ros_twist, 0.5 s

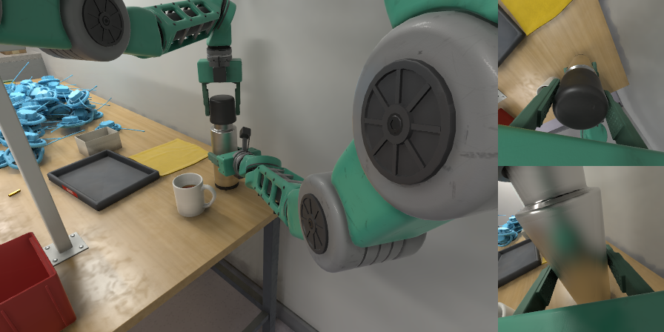R 604 -82 107, 90 39 -21, 40 -92 0, 74. L 596 -88 237, 0 0 -100, -5 -100 0, 72. Camera -188 -101 504, 87 -6 -49, -8 -100 -2

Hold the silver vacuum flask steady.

right_twist: {linear: {x: 0.001, y: 0.001, z: 0.000}, angular: {x: 0.00, y: 0.00, z: 0.07}}
right_gripper: {position: 0.064}
left_twist: {linear: {x: 0.000, y: 0.001, z: -0.027}, angular: {x: -0.01, y: 0.00, z: -0.34}}
left_gripper: {position: 0.063}
